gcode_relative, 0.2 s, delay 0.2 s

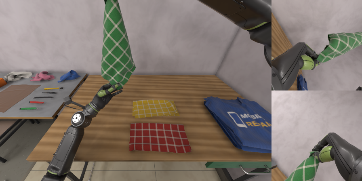R 553 89 1351, 71 41 -57, 50 28 82, 0, tips 13 38 124, 21 50 126, 5 50 125, -12 47 122, -27 49 109. L 521 87 1034, 0 -84 55, -100 0 -1, 0, tips 13 -43 124, 22 -49 125, 5 -51 126, -13 -47 122, -28 -49 109. Base. Head 0 36. Camera 124 1 1295, 80 0 -60, 0 -100 0

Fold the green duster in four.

T1 G91 G1 X0.0 Y-24.6 Z-10.4 A-0.3 B0.8 C0.0 S0.0
T2 G91 G1 X3.1 Y14.4 Z16.3 A7.0 B-2.5 C-0.7 S0.0
